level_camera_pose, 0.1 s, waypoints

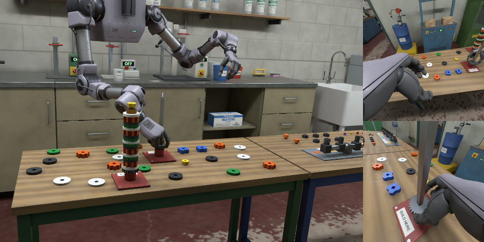R -68 433 1331, 20 89 41, 86 5 -52, 34, tips 15 12 124, 23 77 125, 5 45 63, -12 43 56, -28 40 51. L 228 171 1721, -40 89 -21, -55 -5 83, 45, tips 15 -17 124, 23 -77 125, 5 -77 125, -11 -40 66, -27 -38 59. Base. Camera 493, 1 24 97, 100 -6 0
R483608583520589541586505448034t500500500i500500500m500500500r500500500l500500500 L557543680460589479445495583045t500500500i500500500m500500500r500500500l500500500 B500500500

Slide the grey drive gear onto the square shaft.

R483611583520589541585505448020t504516499i499486498
